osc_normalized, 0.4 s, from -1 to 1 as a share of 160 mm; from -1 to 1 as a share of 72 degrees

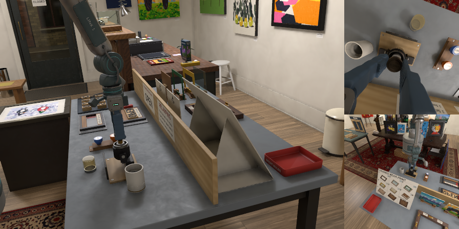R 556 46 134, 0 0 -100, 31 95 0, 33. Base. Camera 202 -875 559, 50 79 -36, 83 -55 -7

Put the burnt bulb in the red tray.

[-0.003, -0.003, 0.364, 0.000, 0.000, 0.000, 0.50, 0.000, 0.000, 0.000]
